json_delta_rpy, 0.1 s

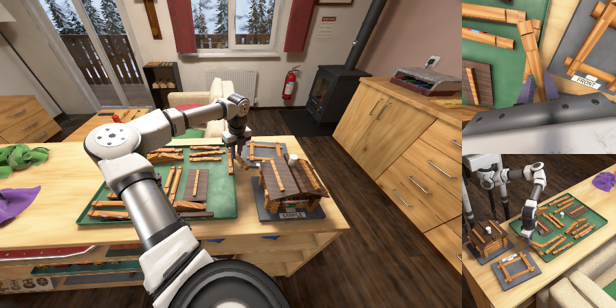R 751 -31 78, -1 0 -100, 46 -89 -1, 20. Base. Camera 254 -1 528, 74 -1 -67, -2 -100 0

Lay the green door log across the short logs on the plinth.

{"arm": {"position": {"x": 5.4, "y": -14.4, "z": -0.3}, "rotation": {"roll": -0.4, "pitch": 0.0, "yaw": 6.2}, "grip": 0.10}}
